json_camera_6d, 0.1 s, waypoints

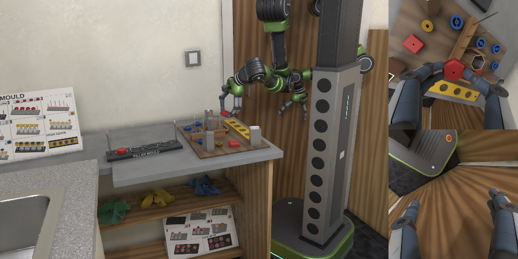R 572 -80 1818, -24 89 39, -96 -26 0, 126, tips 0 -75 146, 12 74 147, -12 74 147. L 146 -81 1382, -25 87 42, -61 -48 63, 34, tips 0 27 145, 12 -25 146, -12 -24 146. Base. Camera 1384, -6 -94 -33
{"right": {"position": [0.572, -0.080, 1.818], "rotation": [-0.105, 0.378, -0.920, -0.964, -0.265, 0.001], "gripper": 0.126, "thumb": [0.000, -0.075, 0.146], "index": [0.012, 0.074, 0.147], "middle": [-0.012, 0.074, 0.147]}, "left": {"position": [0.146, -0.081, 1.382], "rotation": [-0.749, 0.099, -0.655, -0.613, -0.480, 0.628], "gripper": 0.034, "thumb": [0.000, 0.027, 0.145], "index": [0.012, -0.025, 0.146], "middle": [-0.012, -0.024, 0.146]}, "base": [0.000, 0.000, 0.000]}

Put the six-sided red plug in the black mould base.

{"right": {"position": [0.572, -0.080, 1.818], "rotation": [-0.110, 0.380, -0.919, -0.963, -0.269, 0.004], "gripper": 0.126, "thumb": [0.000, -0.075, 0.146], "index": [0.012, 0.074, 0.147], "middle": [-0.012, 0.074, 0.147]}, "left": {"position": [0.118, -0.102, 1.368], "rotation": [-0.749, 0.096, -0.655, -0.609, -0.487, 0.625], "gripper": 0.020, "thumb": [0.000, 0.017, 0.142], "index": [0.012, -0.016, 0.144], "middle": [-0.012, -0.017, 0.145]}, "base": [0.000, 0.000, 0.000]}
